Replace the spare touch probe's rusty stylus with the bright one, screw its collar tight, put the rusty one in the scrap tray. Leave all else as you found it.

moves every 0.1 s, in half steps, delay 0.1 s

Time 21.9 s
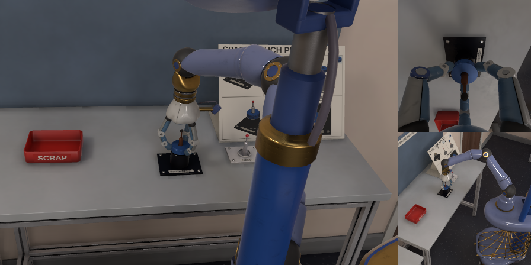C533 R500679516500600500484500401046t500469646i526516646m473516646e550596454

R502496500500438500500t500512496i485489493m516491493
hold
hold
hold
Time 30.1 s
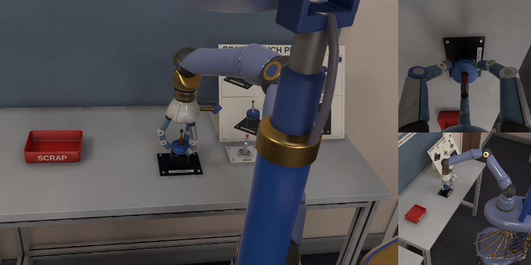C533 R501679516500600500444500417056t500463647i531518646m469518646e546592452

R500498498498606500500t500499500e482488492
R500498500498606500500i502500500
R500500500498606498500
R500500500500606498500
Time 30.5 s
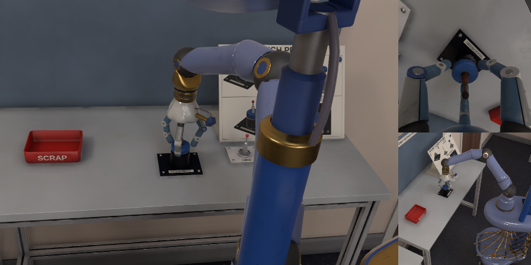C533 R500679516500600500401500483059t500462647i532519646m468519646e541590450

R500500500500606500500
R500498500500606500500
R500500500500608500500
R500500500500606500500e482492494
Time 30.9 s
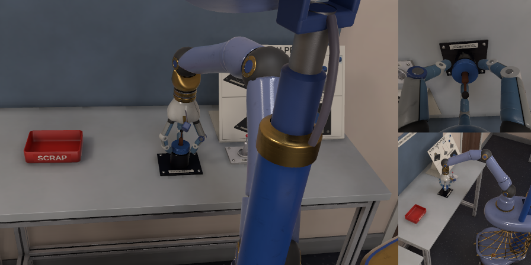C533 R500679516500600500419500559059t500462647i533519646m468519646e536587448

R500500500500606500500
R500500500498606500500
R500500498498606500500
R502498500500606500500
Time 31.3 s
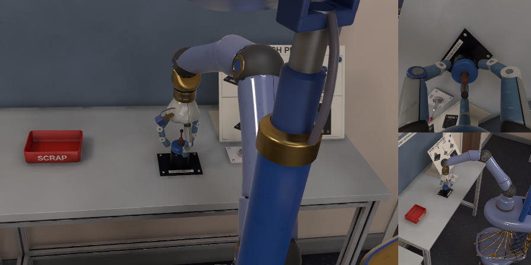C533 R500679516500600499486501599059t500462647i533519646m468519646e531586447

R500498500500606500500
R500500500500606500500
R500500500500606500500
R500500500500606500500e482500494
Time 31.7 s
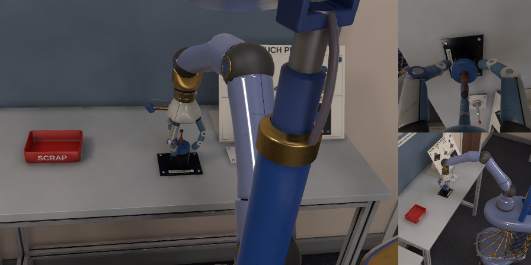C533 R501679516500600500562500579059t500462647i533519646m468519646e526585445

R500500500500598500500
R500500500500562500500
R500498498500522500500
hold
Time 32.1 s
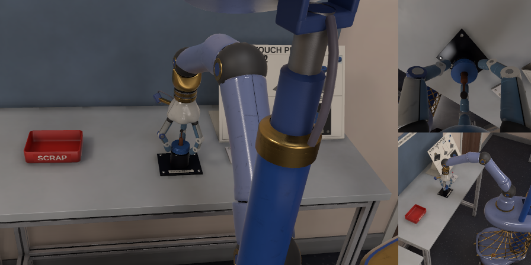C533 R500679516500600500591500542059t500462647i533519646m468519646e524585444

hold
Rt500503500i498499500m502499500
R500500500500496500500t500505500i496498500m504498500
R500500500500490500500t500505500
R500500500500482500500t500505500i496498500m504498500
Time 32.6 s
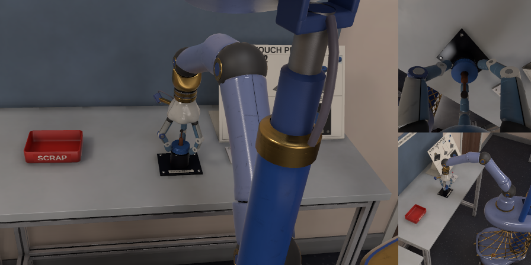C533 R500679516500600500590500544053t500466647i531517646m470518646e524585444

R500500500500450500500t500502500i496498500m504498500
R500500500500416500500t500499500i496498500m504498500
R502498500500400500500t500507498i493495498m507496498
R500498500502398500500t500521492i478486489m522487489
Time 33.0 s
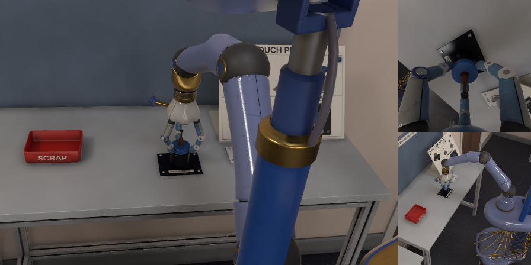C533 R500679516500600500562500579049t500467647i528517647m472516647e527585445

R500500500502400500500t500532485i464478477m535480478
R500498500500398500500t500532484i463477475m537479476
R500498500500398500500t500530486i464478477m536480478e527506511
R500498500500400500500t500529486i465478477m535481478
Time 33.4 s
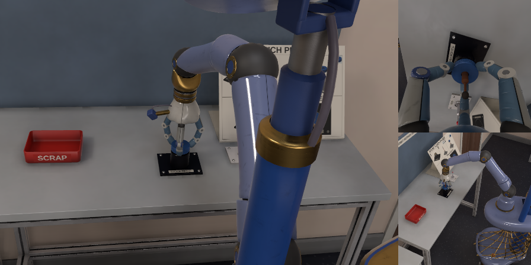C533 R501679516500600500480500598045t500470646i526517646m474515646e532586446

R500496500500400500500i466478478m534481479
R500496500500398500500t500528487i466478479
R500496498500398500500i467478479m534482480
R500498498500398500500
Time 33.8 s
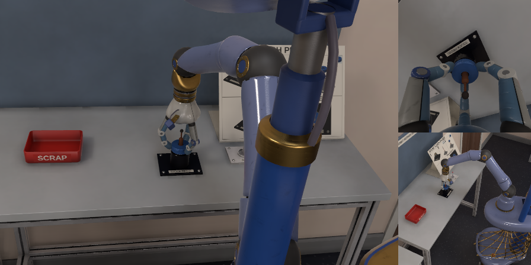C533 R501679516500600500424500565045t500470646i526517646m474515646e536588448

R500496498500400502500e529508510
R500496498500398502500
R500498498500398500500
R500496498502398500500
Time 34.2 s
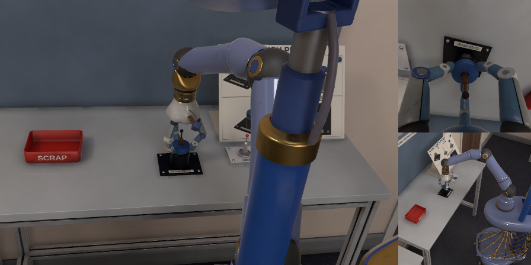C533 R500679516500600500400500494045t500470646i526517646m474515646e541590450

R502496498500400500500
R502496498500398500500
R502496498500400500500
R502496498500398500500e527518511
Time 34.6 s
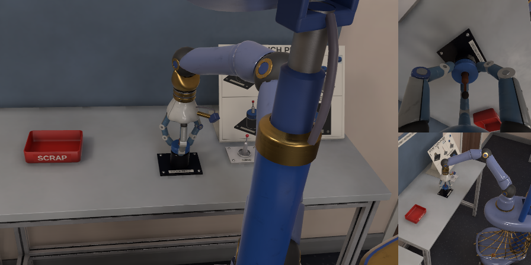C533 R500679516500600500432500427045t500470646i526517646m474515646e545592452

R502496498500398500500
R502496498500404502500
R502492498500426500500t500527488i468478480m534483480
R502490500500452500500
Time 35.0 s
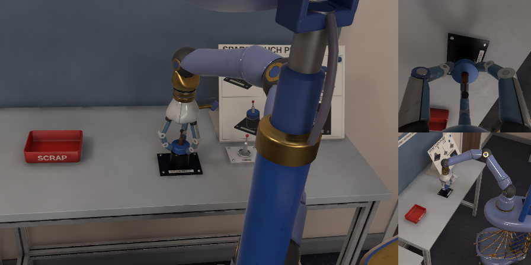C533 R500679516500600500498500400045t500470646i526517646m474515646e550596454

R502490500500476500500
hold
hold
R502498498500500500500
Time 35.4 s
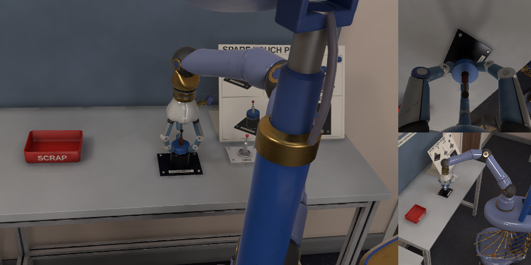C533 R500679516500600500514500401045t500470646i526517646m474515646e550596455

hold
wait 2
R500498500500500500500
hold
hold
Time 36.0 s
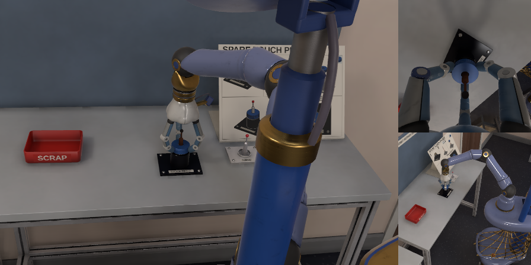C533 R500679516500600500515500401045t500470646i527517646m474515646e550596455

hold
Rt500526489i468480482m532484482
R502494500500502500500t500513496i484489494m517492494
R504490499500506500500t500499500i500500501m500500501
R504490499500506500500i501500500m499500500
R504492499500508500500t500499499i501501499m499500499
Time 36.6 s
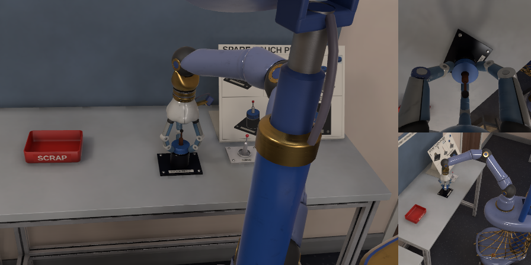C533 R500678516500600500512500401048t500468646i528517647m473516647e550596454

R502496500500518500500t500499500i501501499m499500499
R500498500500534500500t500498500i503502500m499501499
R500500500500562500500t500496500i504502500m497502500
R500502500500590500500t500496500m496502500
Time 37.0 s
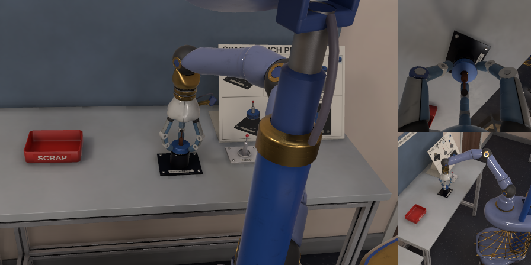C533 R501678516500600500492500400053t500466646i530518646m471518646e549594453

R500502498500600500500
R500500498500602500500i501500500
R500500500500602500500
R500502500498602500500e484492493
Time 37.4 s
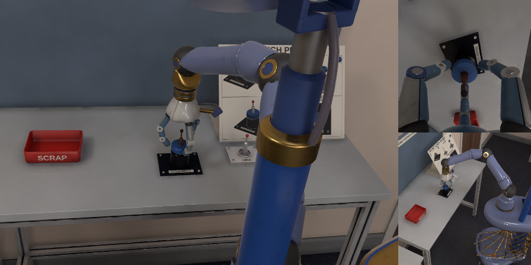C533 R501678516500600500426500433059t500463646i532519646m467519646e544590451

R500502500498602500500
R500502500500604500500
R500500500500602500500
R500500500500594500500
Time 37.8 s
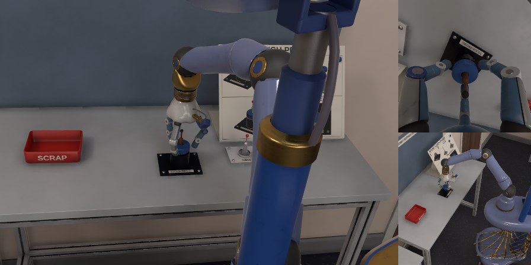C533 R500679516500600500400500504059t500463646i532519646m467519646e539588449

R500500500500558500500
R500500500500520500500
hold
hold
